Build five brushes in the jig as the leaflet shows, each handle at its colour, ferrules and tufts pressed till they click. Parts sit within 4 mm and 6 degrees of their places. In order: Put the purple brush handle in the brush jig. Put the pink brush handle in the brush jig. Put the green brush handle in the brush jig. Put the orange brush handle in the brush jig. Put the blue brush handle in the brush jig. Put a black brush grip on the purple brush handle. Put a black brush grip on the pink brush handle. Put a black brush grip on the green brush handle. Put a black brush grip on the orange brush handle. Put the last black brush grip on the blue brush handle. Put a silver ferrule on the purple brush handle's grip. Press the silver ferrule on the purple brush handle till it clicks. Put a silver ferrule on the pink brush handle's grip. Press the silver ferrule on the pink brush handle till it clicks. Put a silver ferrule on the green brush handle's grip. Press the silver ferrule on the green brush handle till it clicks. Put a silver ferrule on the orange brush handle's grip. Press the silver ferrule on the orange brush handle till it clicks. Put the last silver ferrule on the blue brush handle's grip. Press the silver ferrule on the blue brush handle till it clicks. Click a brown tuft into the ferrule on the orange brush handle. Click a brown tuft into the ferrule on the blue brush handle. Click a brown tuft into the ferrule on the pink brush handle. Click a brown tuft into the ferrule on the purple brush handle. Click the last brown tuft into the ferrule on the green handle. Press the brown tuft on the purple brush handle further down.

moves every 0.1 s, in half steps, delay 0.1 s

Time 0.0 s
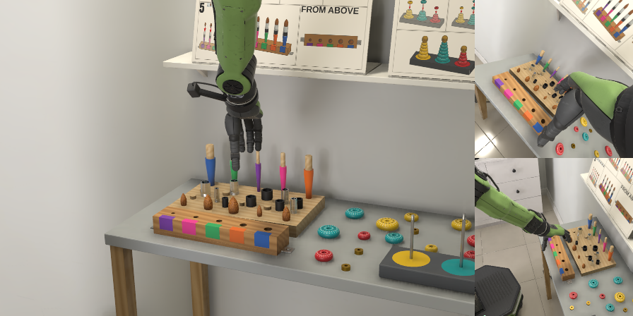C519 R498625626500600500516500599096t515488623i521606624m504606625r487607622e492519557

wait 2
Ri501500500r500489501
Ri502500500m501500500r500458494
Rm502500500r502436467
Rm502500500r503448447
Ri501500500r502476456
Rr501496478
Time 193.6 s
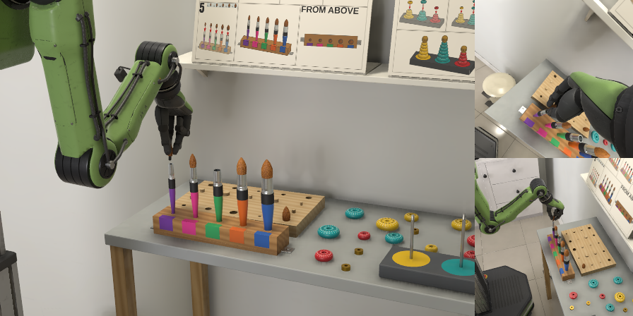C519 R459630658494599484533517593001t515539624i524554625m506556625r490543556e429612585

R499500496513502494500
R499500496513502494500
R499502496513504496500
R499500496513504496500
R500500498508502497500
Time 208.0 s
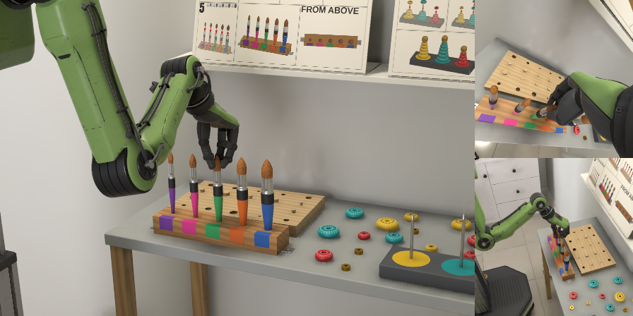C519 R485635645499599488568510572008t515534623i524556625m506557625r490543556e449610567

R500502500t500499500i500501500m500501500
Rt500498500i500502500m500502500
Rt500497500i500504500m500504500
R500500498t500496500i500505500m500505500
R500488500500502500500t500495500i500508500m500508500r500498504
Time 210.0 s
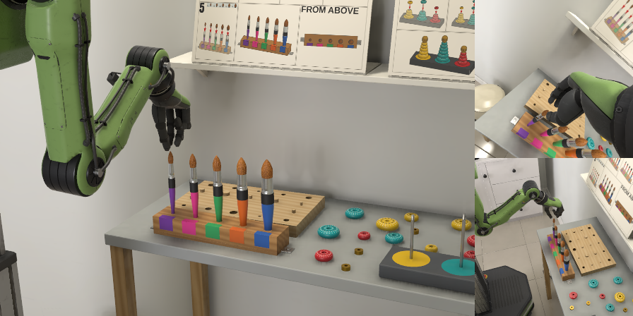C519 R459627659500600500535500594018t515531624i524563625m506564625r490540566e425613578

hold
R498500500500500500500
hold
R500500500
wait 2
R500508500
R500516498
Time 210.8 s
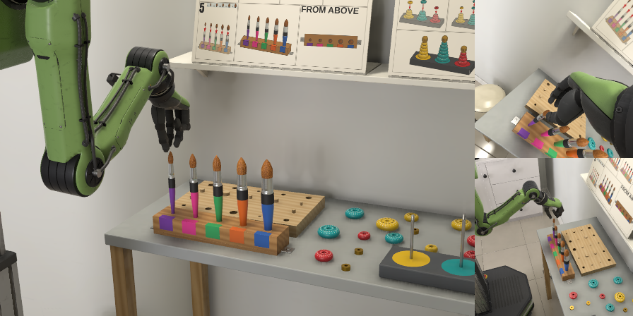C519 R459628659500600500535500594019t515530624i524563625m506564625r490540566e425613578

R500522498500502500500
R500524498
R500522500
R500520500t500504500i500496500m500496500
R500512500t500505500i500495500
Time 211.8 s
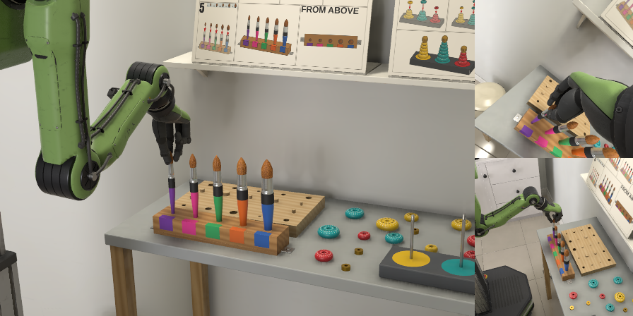C519 R459635659500600500536500593006t515536624i524557626m506557625r490540566e423613574

Rt500503499i499499499m500499499
Rt500506498i499499499m500499499r500500498
Rr500500497
Rt501507498i500498499m500497499
Ri499497499r500500497
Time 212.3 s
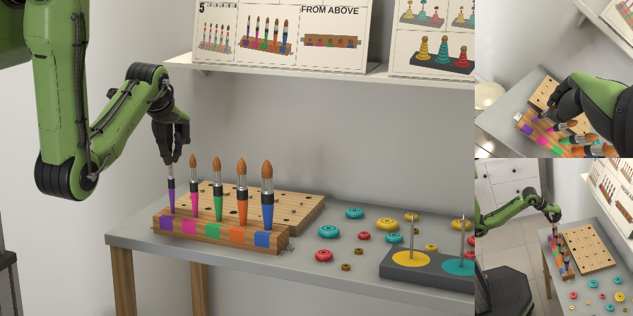C519 R459635658500600500536500593004t515537624i524555625m506556625r490540564e423613573

hold
Rt500504499i499498500m500498499
Rt500501500i500499500m500499500r500500501
R500498500t500499500i501501500m500501500
Rt500498500i500502500m500503500
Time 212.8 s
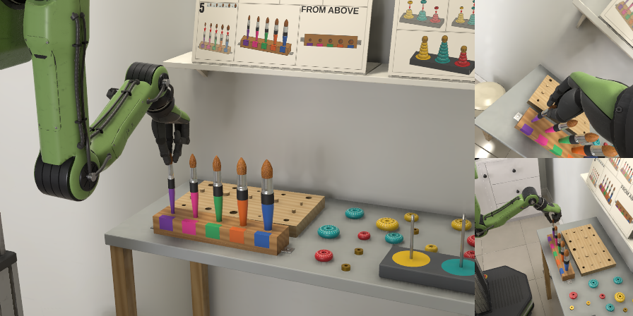C519 R459635658500600500536500593004t515536624i524555626m506556626r490540562e423613573

Rt500497500i500504500m500504500
Rt500496500i500505500m500505500
R500496500t500496500i500506500m500505500r500500502
R500488500
R500476500r500500503
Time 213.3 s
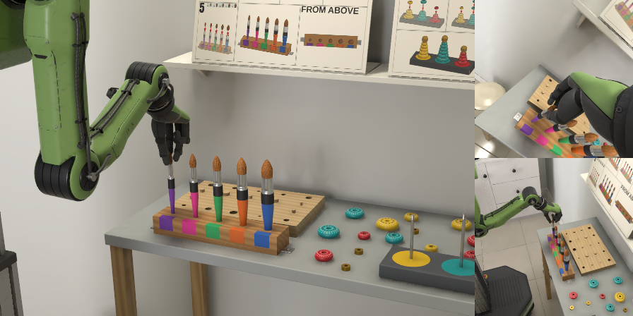C519 R459635658500600500536500593014t515532625i524560626m506561626r490540563e423613573

R502454502
R507434507t500497500i500503500m500503500
R518420515500504500500t500488500i500511500m500511500
R528414520500508500500t500485500i500515500m500515500
R532416520500510502500
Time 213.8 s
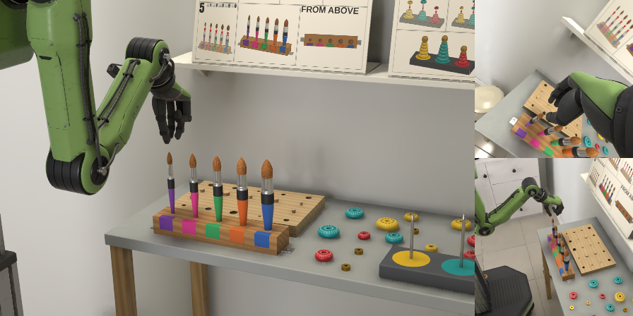C519 R460623659500600500536500593020t515529624i524564626m507565626r490540566e428612581

R528420520498510502500
R522436515498506500500
R515456508500504500500
R510474503500504500500
R506486503
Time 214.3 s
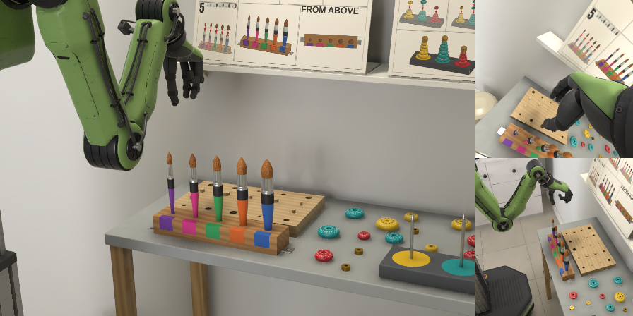C519 R467601664500600500544500590048t515516624i524578626m507579626r490540566e440608597

hold
R500498500
R500498500
hold
hold
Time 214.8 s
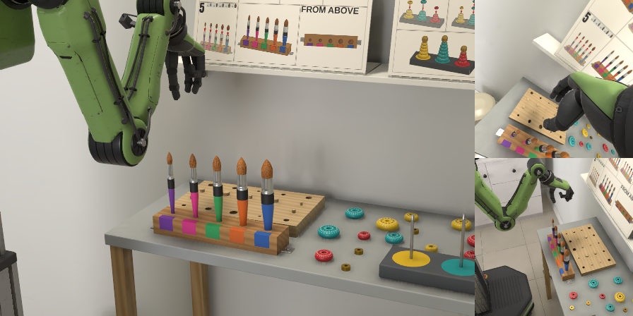C519 R468599664500600500545500590048t515515624i524578626m507579626r490540566e442607599

hold
hold
hold
hold
hold
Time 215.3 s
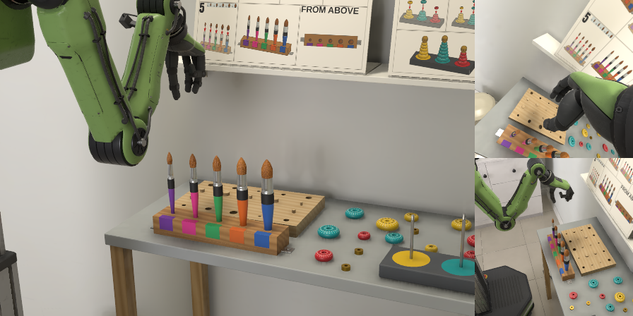C519 R468599664500600500545500590048t515515624i524578626m507579626r490540566e442607599

hold
hold
hold
hold
hold
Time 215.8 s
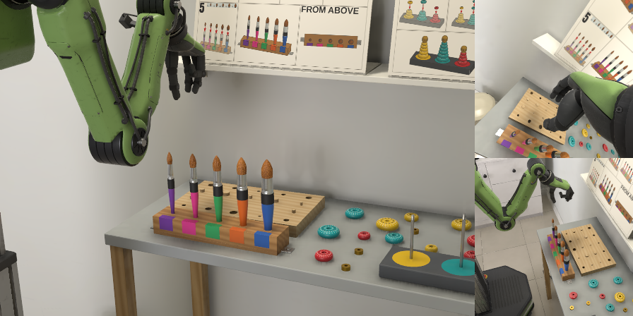C519 R468599664500600500545500590048t515515624i524578626m507579626r490540566e442607599

done
